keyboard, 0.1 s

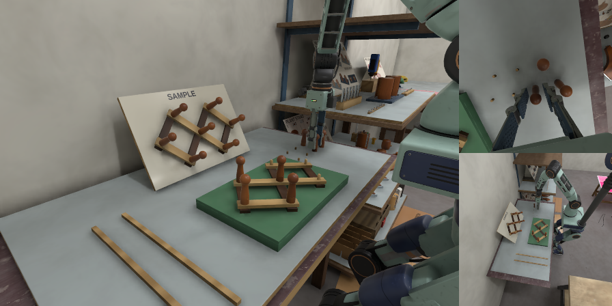R 310 303 909, 1 100 0, 66 -1 75, 38. Base. Camera 1073, 0 36 93, 100 0 0

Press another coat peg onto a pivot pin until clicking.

-
